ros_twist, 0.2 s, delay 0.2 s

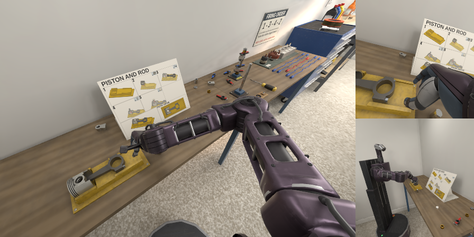R 420 124 116, -9 42 -90, 97 23 2, 24, tips 12 14 104, 12 64 105, 5 37 62, -8 34 56, -18 33 50. Base. Camera 131 -12 568, 68 -9 -72, -13 -99 0

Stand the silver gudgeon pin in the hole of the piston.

twist: {linear: {x: 0.048, y: -0.169, z: -0.066}, angular: {x: 0.26, y: 0.05, z: -0.51}}
gripper: {position: 0.016}
thumb: {thumb_x: -0.002, thumb_y: 0.007, thumb_z: 0.003}
index: {index_x: 0.003, index_y: -0.004, index_z: 0.001}
middle: {middle_x: -0.004, middle_y: 0.000, middle_z: 0.002}
ring: {ring_x: 0.002, ring_y: 0.002, ring_z: 0.005}
little: {little_x: -0.001, little_y: -0.004, little_z: 0.003}
cmd_vel: {linear: {x: 0.000, y: 0.000}, angular: {z: 0.00}}
